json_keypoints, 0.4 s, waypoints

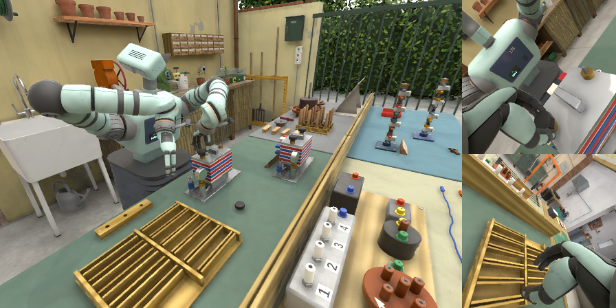R 495 -262 206, -6 -14 -99, 77 -64 4, 38, tips 12 14 104, 20 64 105, 5 65 105. L 452 -63 177, 0 0 -100, 99 -17 0, 29, tips 14 -18 104, 20 -59 105, 5 -60 105. Base. Camera 989 -634 537, -52 74 -44, 83 56 -3
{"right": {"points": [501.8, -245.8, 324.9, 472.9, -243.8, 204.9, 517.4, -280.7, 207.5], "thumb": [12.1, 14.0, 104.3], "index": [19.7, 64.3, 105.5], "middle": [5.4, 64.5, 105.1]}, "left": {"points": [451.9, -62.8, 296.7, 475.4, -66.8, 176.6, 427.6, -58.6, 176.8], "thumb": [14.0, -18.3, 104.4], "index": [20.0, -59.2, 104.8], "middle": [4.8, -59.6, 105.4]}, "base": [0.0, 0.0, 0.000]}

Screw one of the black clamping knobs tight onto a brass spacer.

{"right": {"points": [501.5, -246.7, 324.7, 472.7, -244.7, 204.7, 517.1, -281.4, 207.3], "thumb": [12.2, 14.0, 104.3], "index": [20.2, 64.9, 105.5], "middle": [4.9, 63.9, 105.1]}, "left": {"points": [450.3, -65.0, 298.5, 476.8, -69.3, 178.5, 423.9, -60.1, 178.5], "thumb": [14.1, -14.9, 104.7], "index": [20.4, -62.5, 105.1], "middle": [4.9, -62.7, 105.8]}}
